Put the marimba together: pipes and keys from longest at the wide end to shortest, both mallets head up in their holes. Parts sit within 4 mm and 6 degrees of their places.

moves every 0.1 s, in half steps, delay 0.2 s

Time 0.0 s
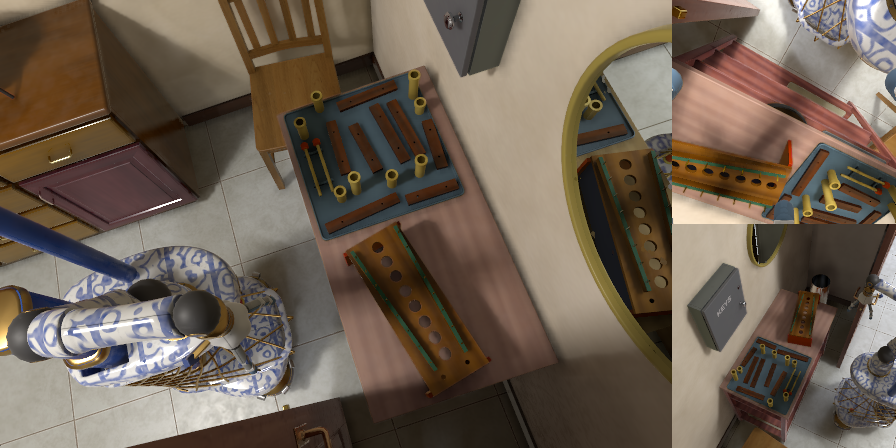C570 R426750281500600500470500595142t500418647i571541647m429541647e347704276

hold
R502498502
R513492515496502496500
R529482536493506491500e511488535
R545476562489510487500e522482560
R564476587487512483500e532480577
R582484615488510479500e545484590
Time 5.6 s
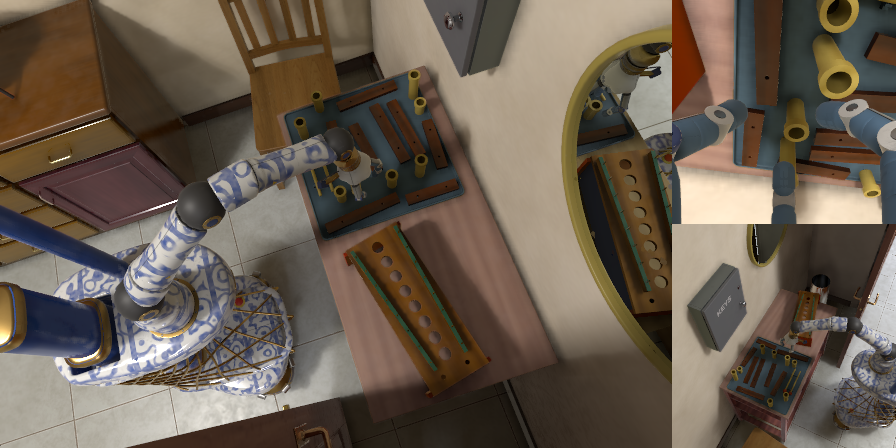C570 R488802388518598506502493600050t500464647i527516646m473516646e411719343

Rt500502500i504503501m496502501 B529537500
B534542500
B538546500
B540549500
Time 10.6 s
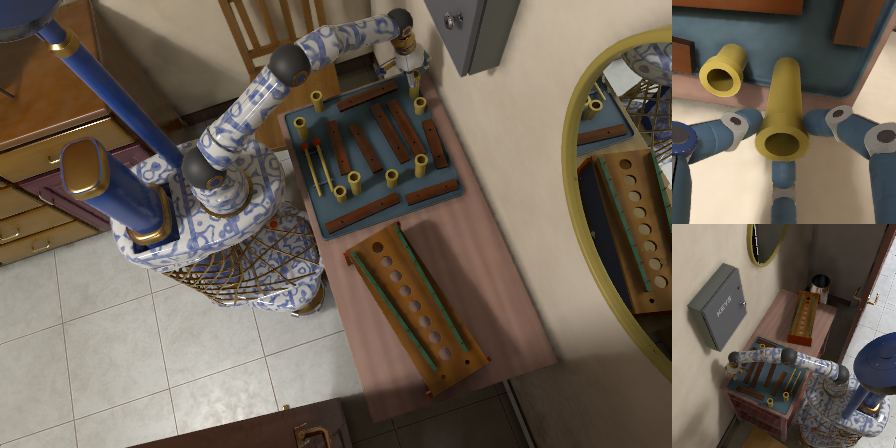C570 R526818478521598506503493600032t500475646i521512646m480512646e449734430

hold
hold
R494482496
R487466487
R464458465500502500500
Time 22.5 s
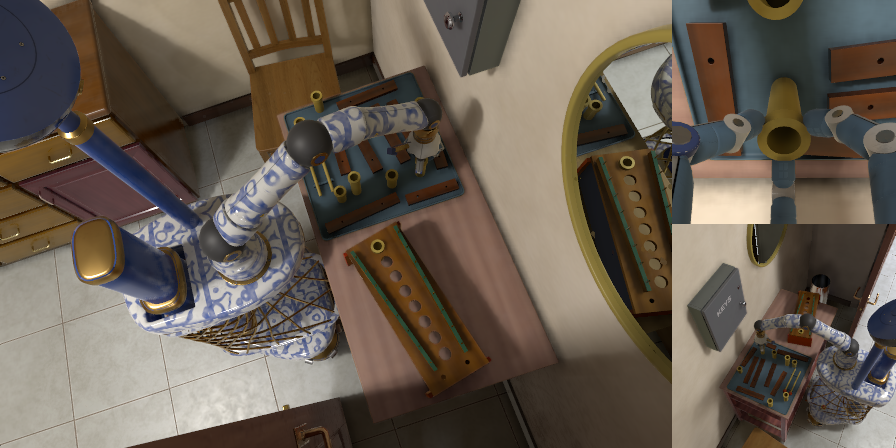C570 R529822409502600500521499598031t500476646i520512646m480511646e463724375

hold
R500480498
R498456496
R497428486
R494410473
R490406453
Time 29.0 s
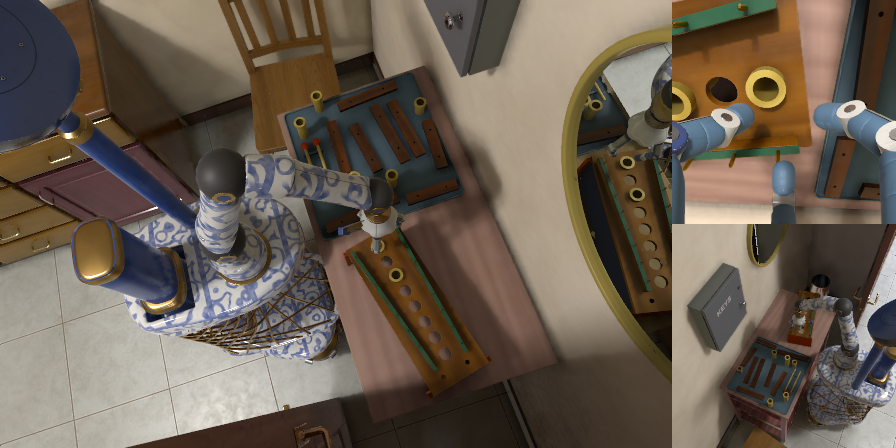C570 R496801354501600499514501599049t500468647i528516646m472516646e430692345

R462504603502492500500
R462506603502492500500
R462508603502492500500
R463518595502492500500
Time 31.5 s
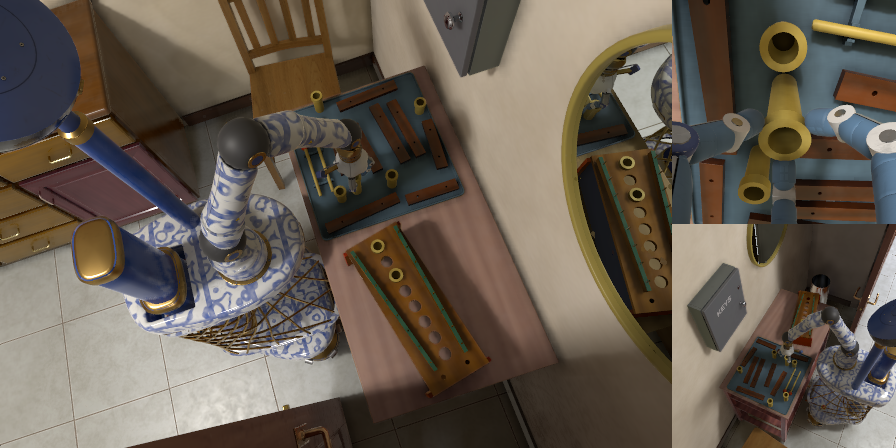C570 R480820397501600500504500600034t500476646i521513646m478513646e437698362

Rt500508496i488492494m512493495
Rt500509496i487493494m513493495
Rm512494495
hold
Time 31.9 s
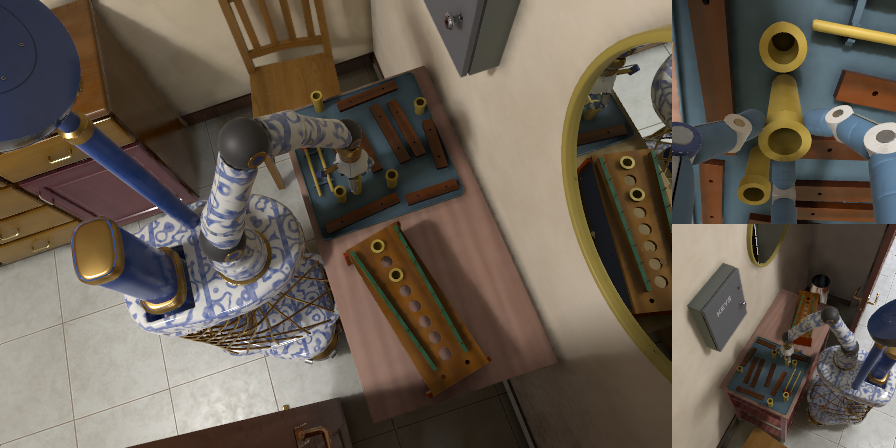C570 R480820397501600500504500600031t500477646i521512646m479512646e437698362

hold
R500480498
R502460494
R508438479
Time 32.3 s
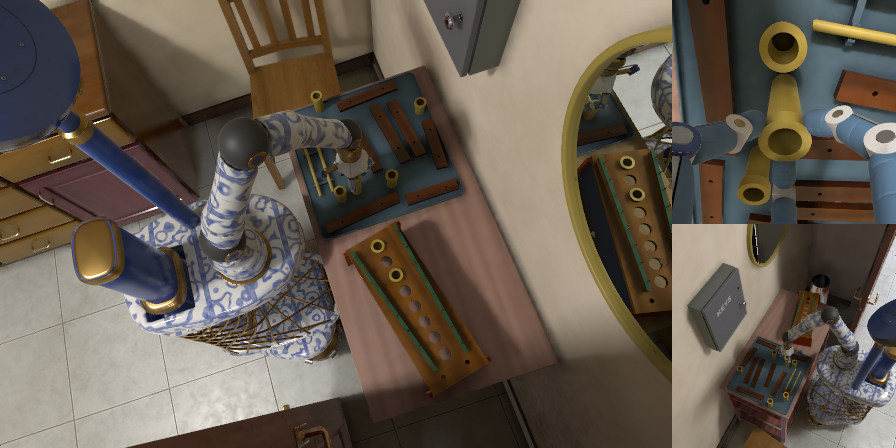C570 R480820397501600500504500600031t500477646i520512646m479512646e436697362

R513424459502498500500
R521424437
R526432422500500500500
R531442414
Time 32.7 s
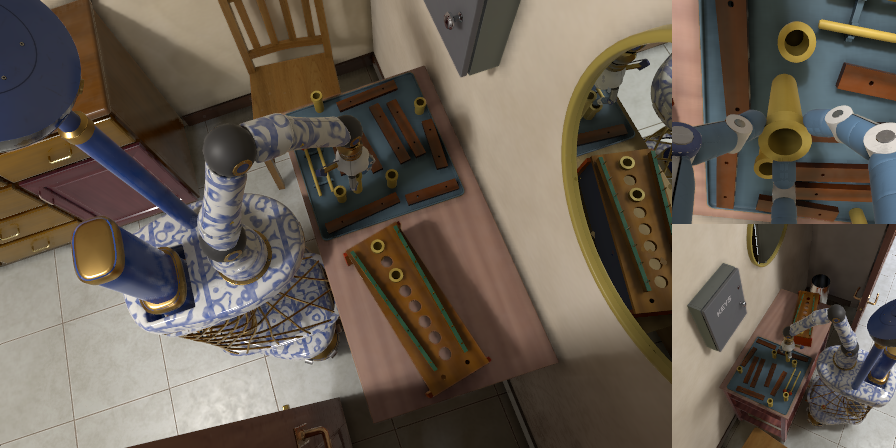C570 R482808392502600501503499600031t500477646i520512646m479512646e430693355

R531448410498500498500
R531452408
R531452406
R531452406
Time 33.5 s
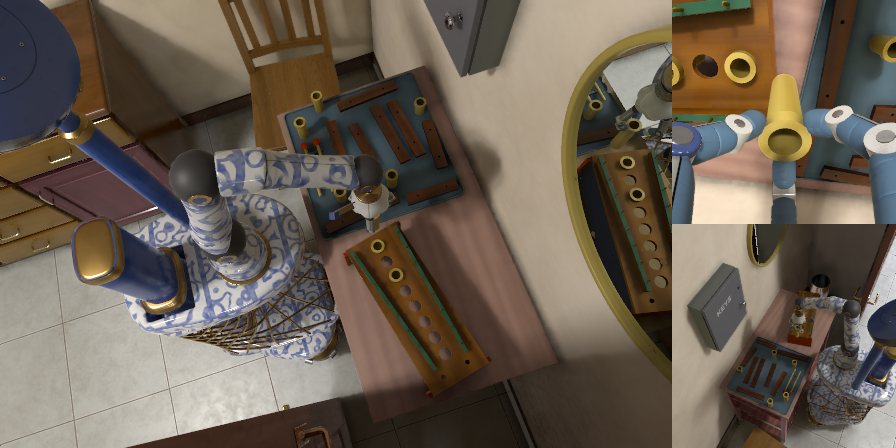C570 R495783351503600501503499600031t500478646i520512646m479512646e419689341

R524522426
R515536455
R507534483
R500522498
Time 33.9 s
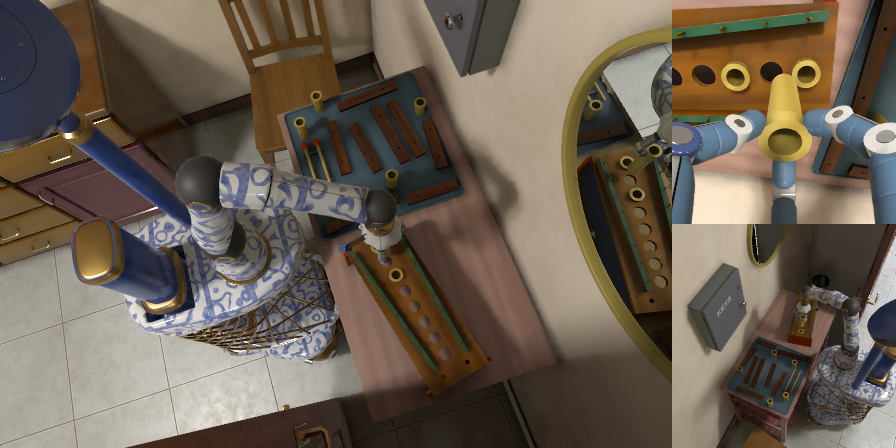C570 R500783335503600502503498600031t500478646i520512646m479512646e423690339

hold
hold
hold
hold
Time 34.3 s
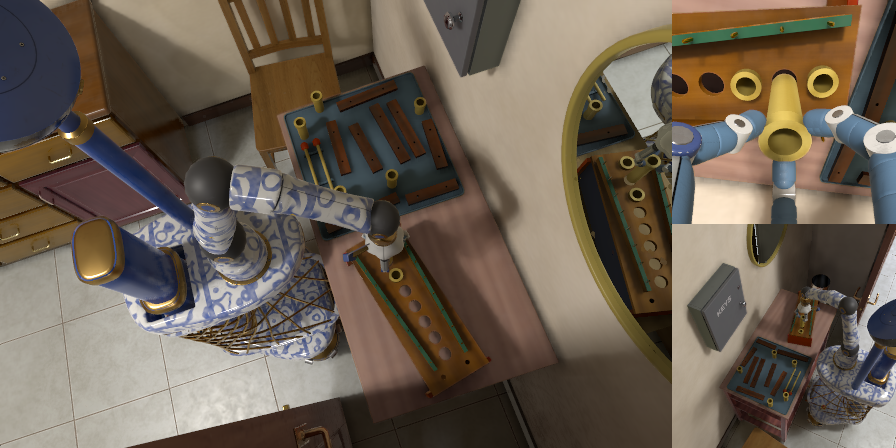C570 R501787332503600501503499600031t500478646i520512646m479512646e426690339

R500508500
R500516500
R500520500
R500520500500502502500
R500526500
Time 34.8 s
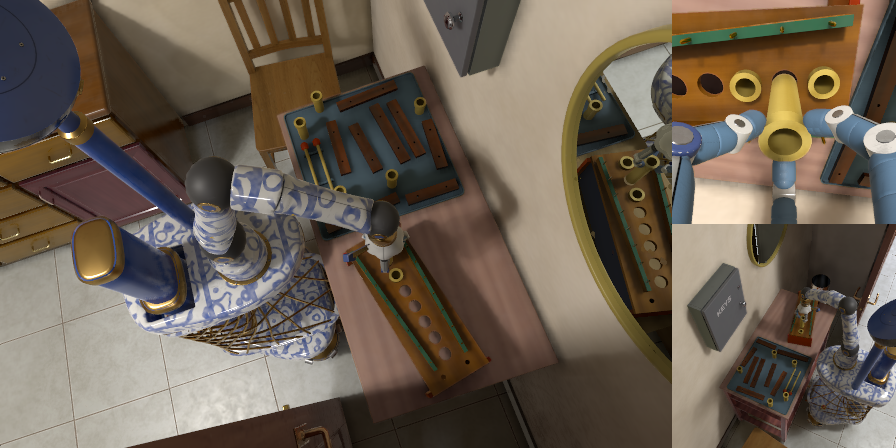C570 R501790332503600501503499600031t500478646i520512646m479512646e427691339

R500534500500500500500
R498546500e521508510
R498556500
R500558500
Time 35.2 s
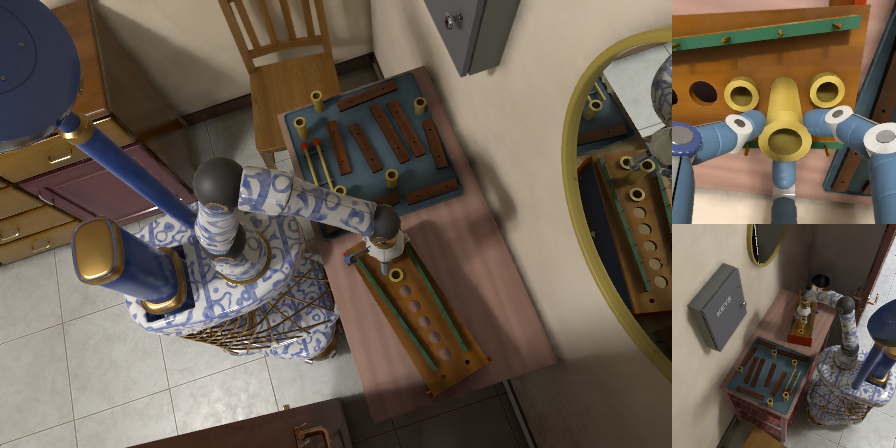C570 R501795332502600501504499600031t500478646i520512646m479512646e430692339

R500554498
R498546500
R500538500
R500524500
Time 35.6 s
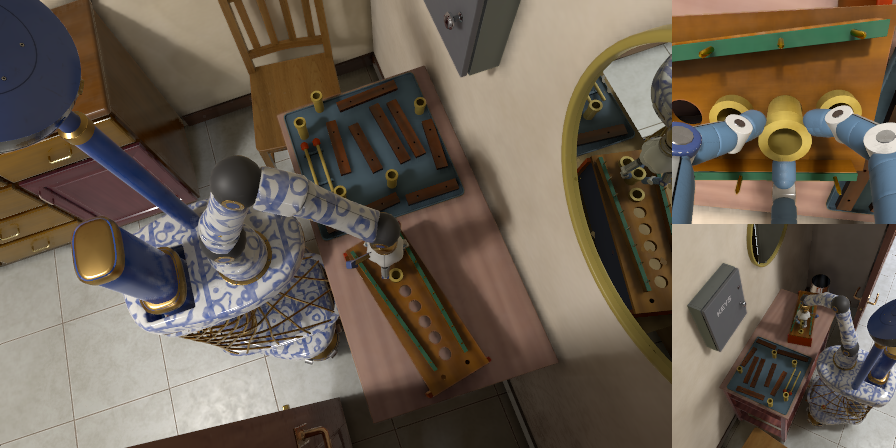C570 R501807332502600501504499600031t500478646i520512646m479512646e437694341

R500512500
R500504500
hold
hold
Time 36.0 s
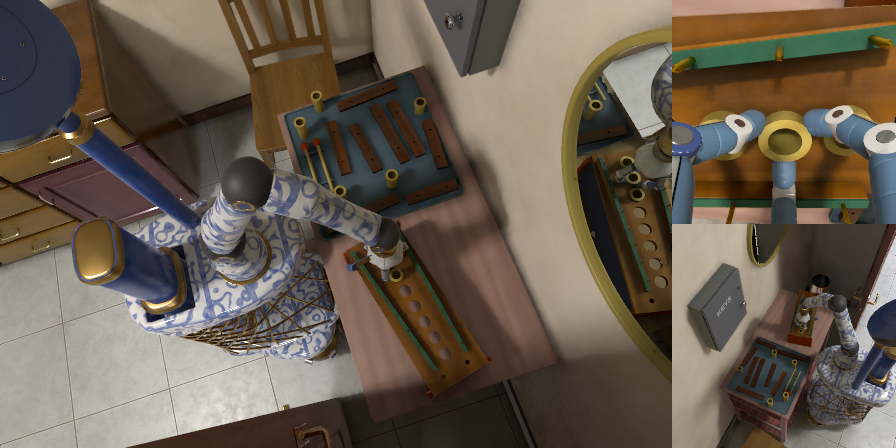C570 R501813333502600501504499600031t500478646i520512646m479512646e441696341

hold
Rt500504498i494497497m506497497
Rt500499500i499500500m501500500
Ri501500500m499500500
Rt500499500i501501500m499501500
hold
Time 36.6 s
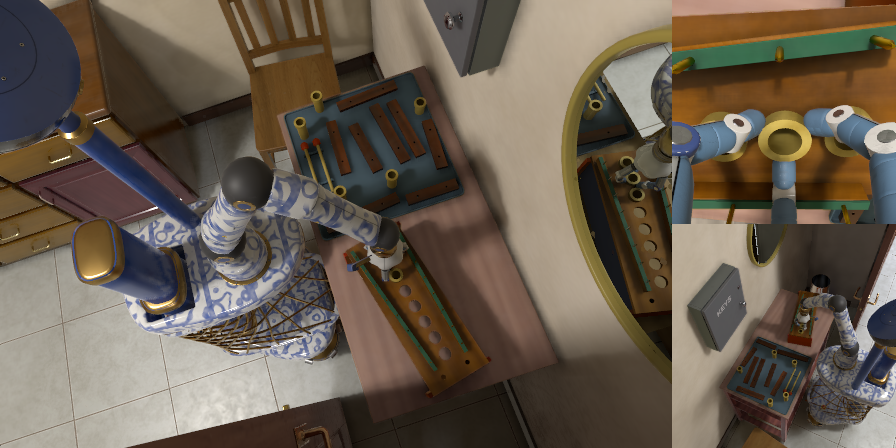C570 R501813333503600501504499600033t500476646i521512646m478513646e441696341

R500498500t500499500i501501500m499501500
R498488502t500494500i505503500m496502500
R496472504
R486462523t500494500i505503500m495503500
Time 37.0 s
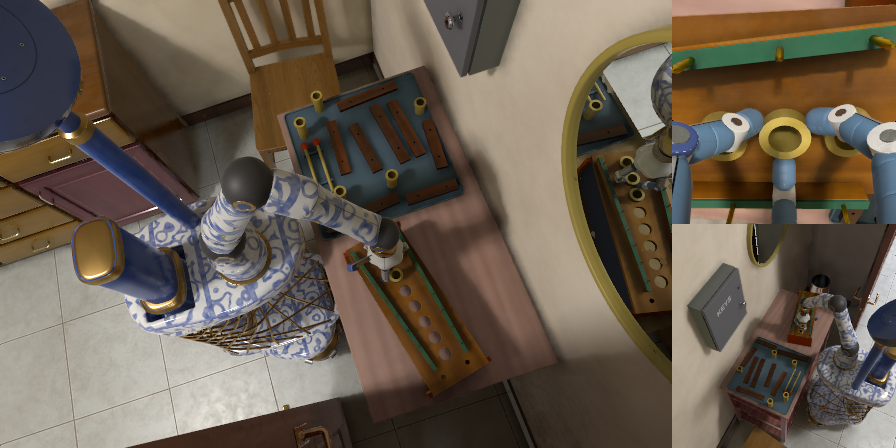C570 R501813333503600501504499600036t500475646i523513646m477513646e441696341

R470464554500498500500m497502500
R458476579
R449490590500496502500
R447500594500494502500
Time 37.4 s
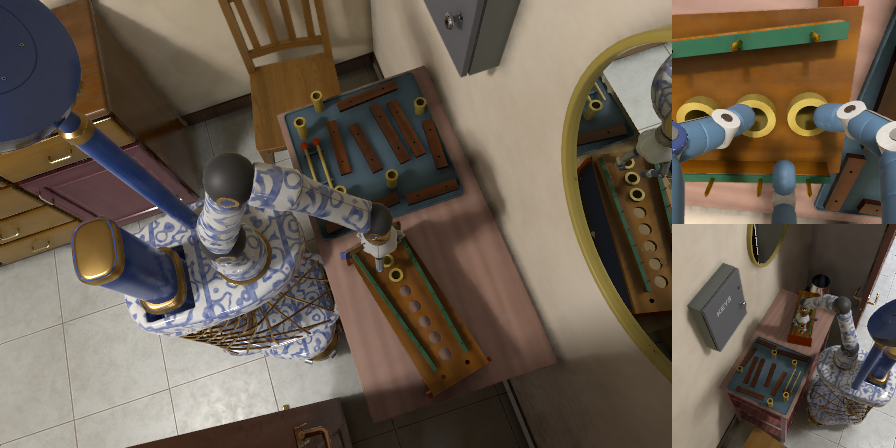C570 R496806340503600501503499600048t500468646i528516646m472516646e433693342

R447506596500494502500
R447506596
R447506596500496502500
R447506596502494500500
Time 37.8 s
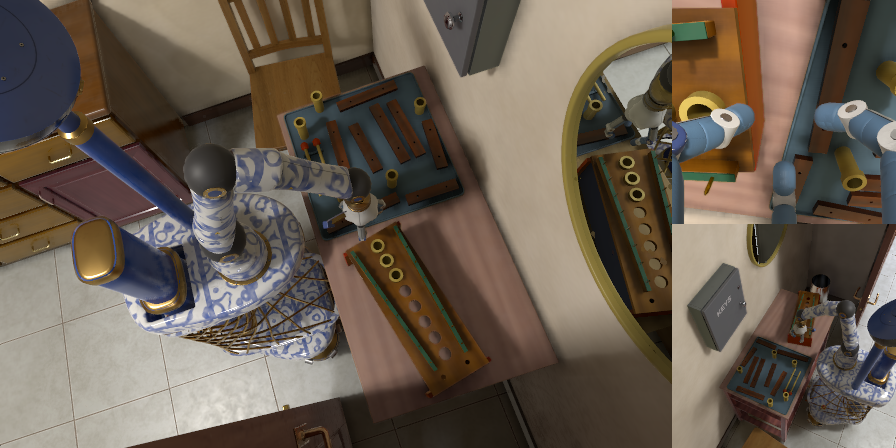C570 R485806361503600500499500600049t500468646i528516646m472516646e425690345

R445506594502494500500
R445506594502496502500
R447506596502496502500
R449506596500496502500
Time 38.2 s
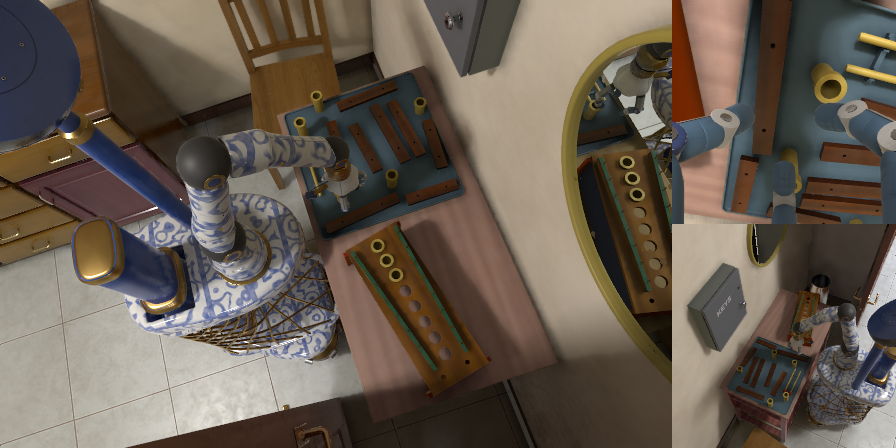C570 R472808384503600500496500600049t500468646i528516646m472516646e421690351

R447506594500496502500
R447506596502496500500
R447506596502494500500
R447506596
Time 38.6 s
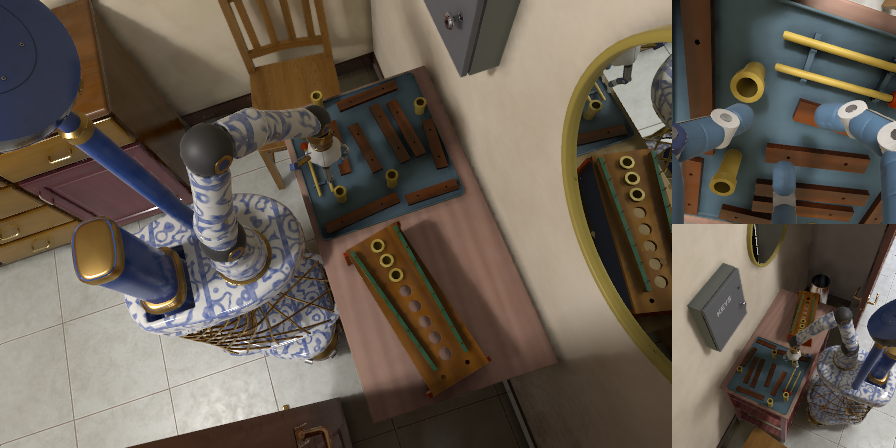C570 R462809402502600500493500600049t500468646i528517646m472516646e422691356

R447508594502496502500
R447508594502494502500
R449506594
R449510592502496500500
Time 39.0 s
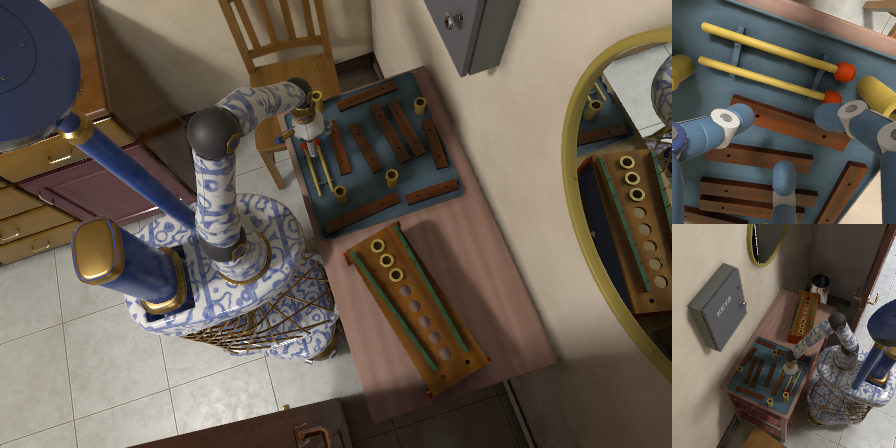C570 R451810423502600500490500599049t500468646i528517646m472516646e423695366

R451516585502496500500
R463522565500496500500e492526552
R481528539
R491524517
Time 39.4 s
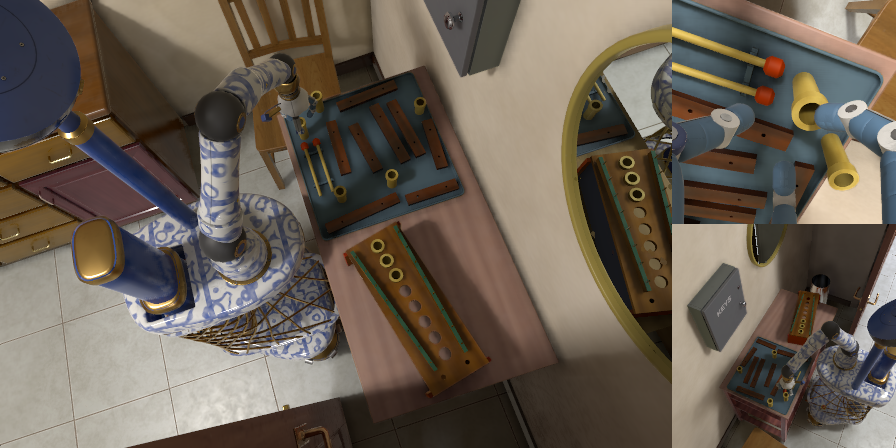C570 R440813442502600500487500599049t500468646i528517646m472516646e423700379

hold
hold
R500498498502500500500
hold
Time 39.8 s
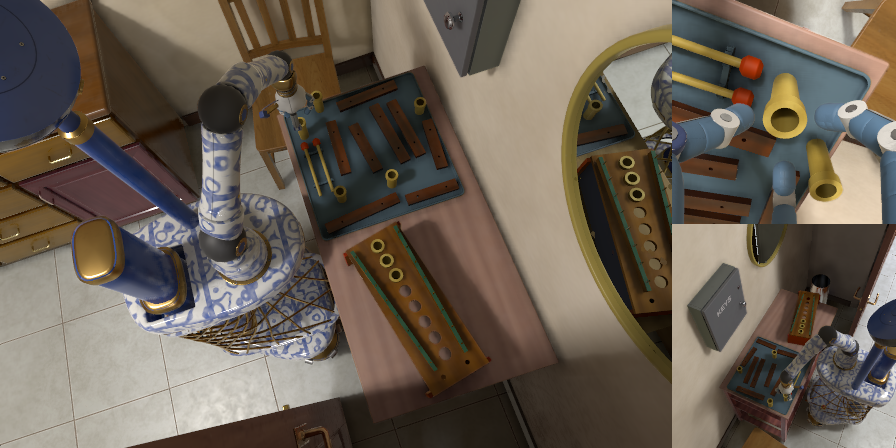C570 R438817446502600500486500599049t500468646i528517646m472516646e422704385

hold
R504512502
R504526504502500502500
R504530504
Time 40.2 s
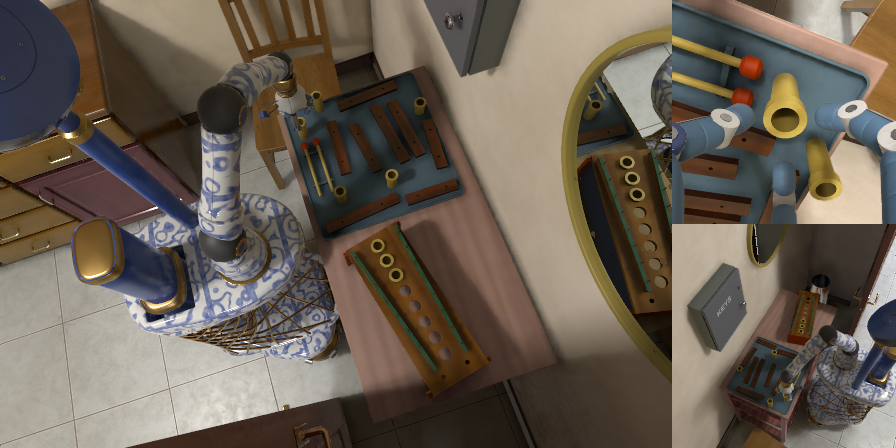C570 R438817446502600501486499599049t500468646i528517646m472516646e422703384

R502526500t500502500i498499500m501499500
R500518500t500504500i496498500m503498500
R500510500
R500504500t500504500i496498500m503498500
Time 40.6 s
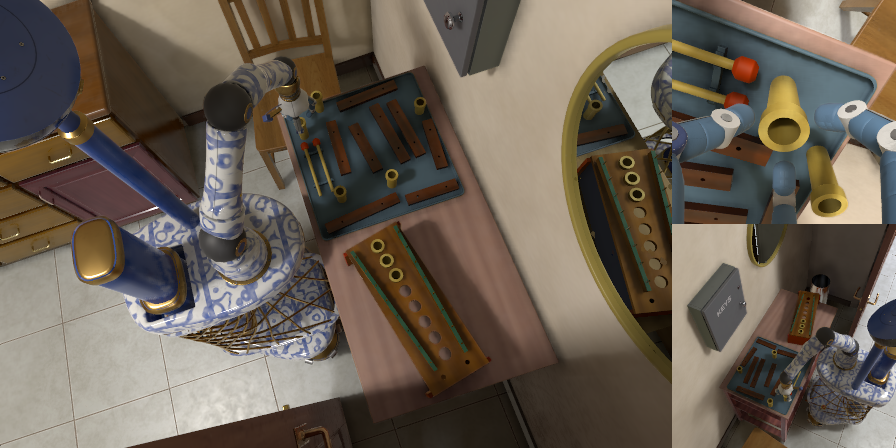C570 R439823447501600501486499599046t500470646i527516646m473516646e424706388

Rt500503500i497498500m503498500
Rt500504500i497498500m505497500
R500500500t500504500i496498500m503498500
Rt500504500i496498500m503498500
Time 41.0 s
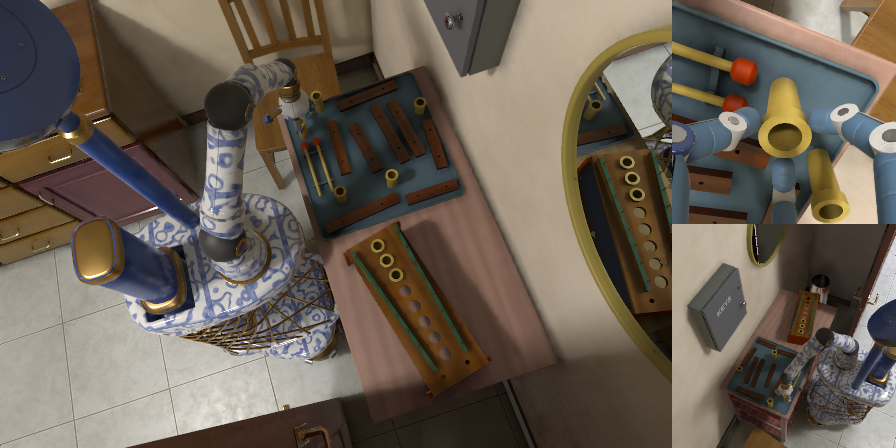C570 R439824447501600501486499599038t500474646i523514646m476514646e425707388

Rt500499500i499499500m504498500
Rt500502499i496497498m505497498
Rt500507497i491494496m509495496
Rt500510496i488494495m510494495
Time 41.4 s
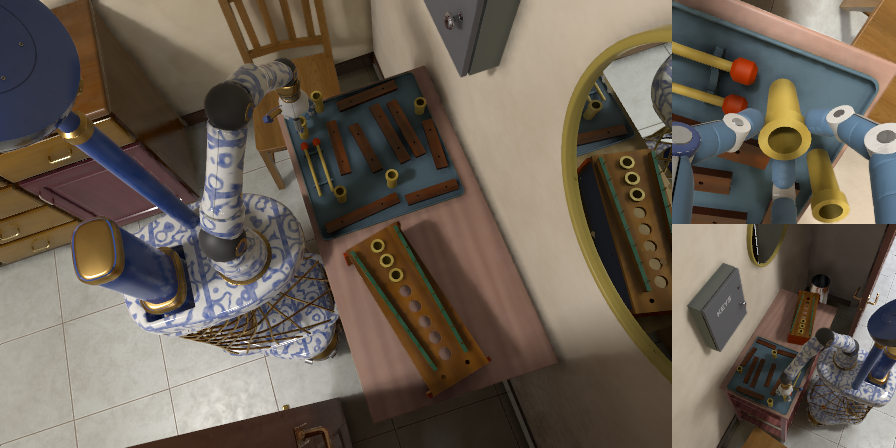C570 R439824447501600502486499599034t500475647i522513647m479512647e425707388

Rt500508498i491496497m507496497
Rt500507498
hold
Ri492495496
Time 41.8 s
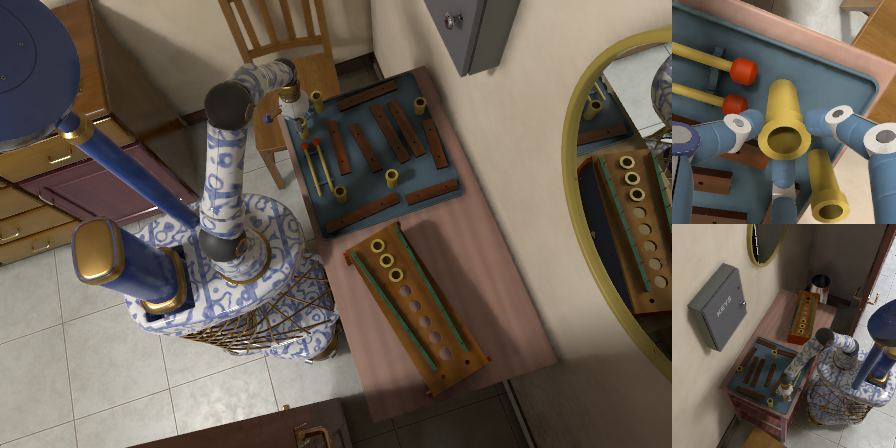C570 R439824447501600502486499599031t500477646i521512646m480512646e425707388

R500498498
R500482498
R502464494
R514444475
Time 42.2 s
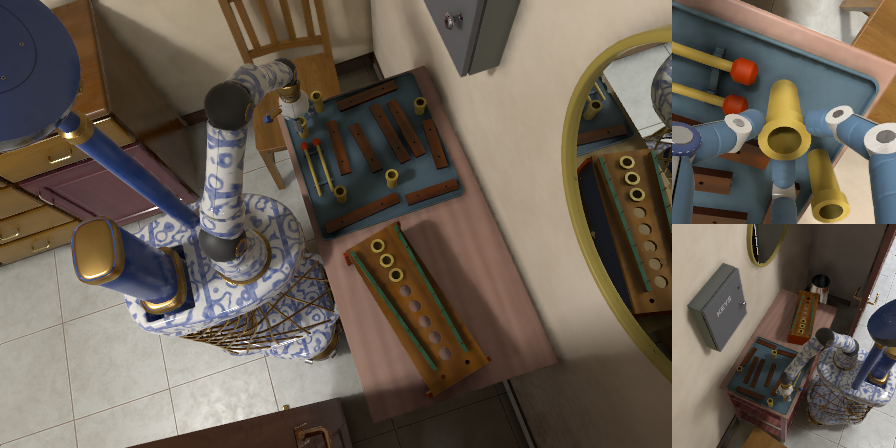C570 R439824447501600502486499599031t500477646i521512646m479512646e425707388

R525432456
R537436435t500507497i491494496m508495496
R544452419t500508497i490494496m510494496
R551464412t500509496i489493495m511493495
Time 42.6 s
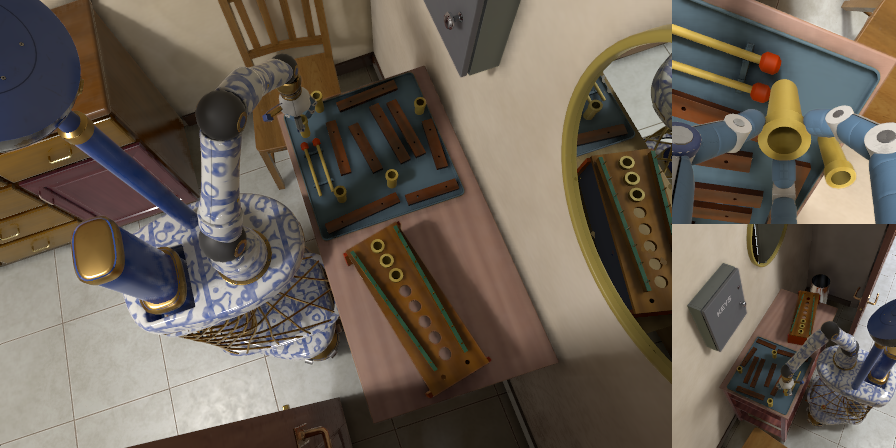C570 R444810438501600502486498599031t500477646i521512646m479512646e423698375

R553472408t500510496i488493495m512493495
R553476408
R551478406
R551478406
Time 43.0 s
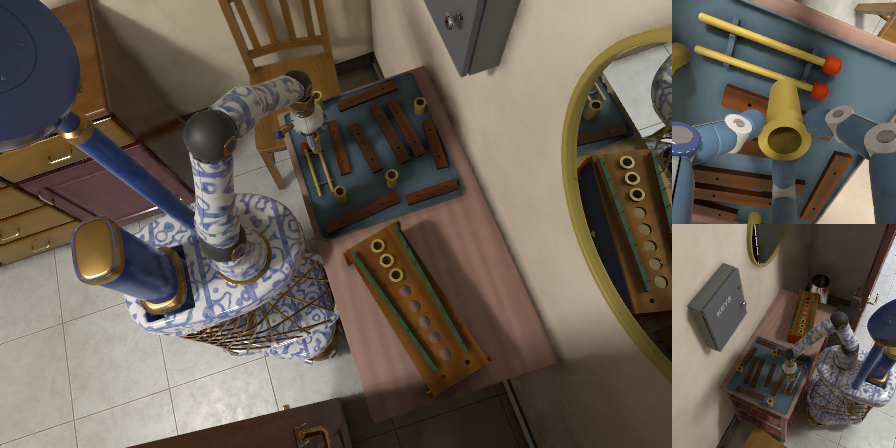C570 R453804421501600502486498599031t500477646i521512646m480512646e422693364

R553476408
R553476408
R553476408
R553478408
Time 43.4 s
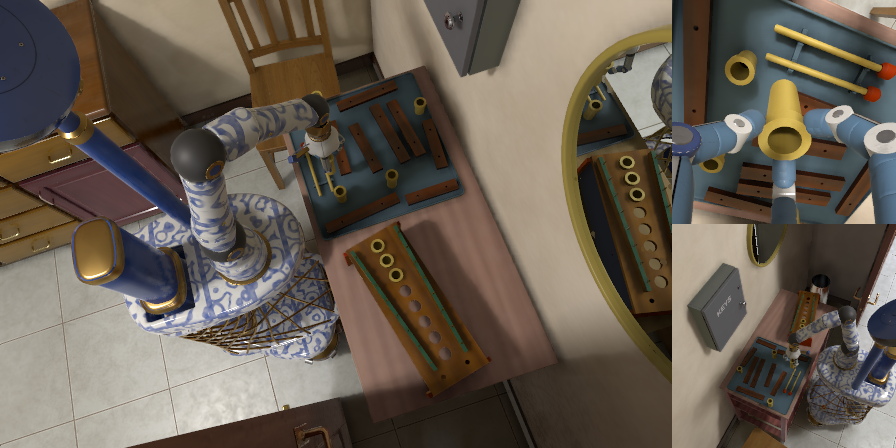C570 R466798398501600502486498599031t500477646i521512646m480512646e418689351

R553478408
R553478406
R553476406
R555476408
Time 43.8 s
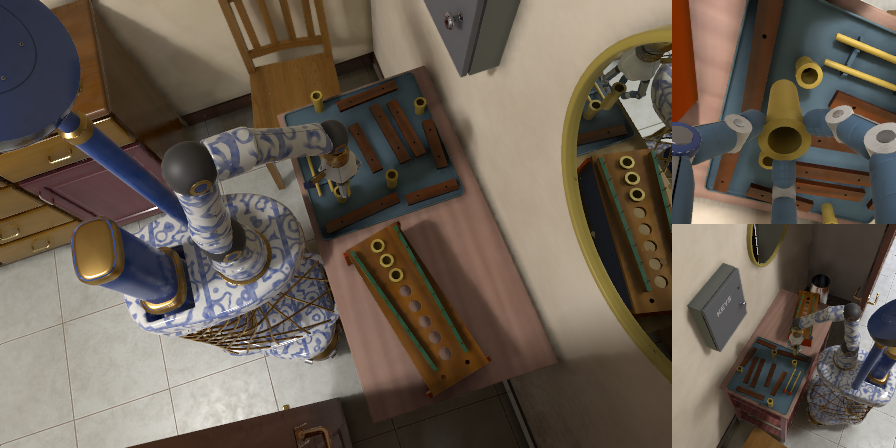C570 R477794377500600502486498599031t500477646i521512646m480512646e416688345

R553478408
R553478408
R553478408
R553478408
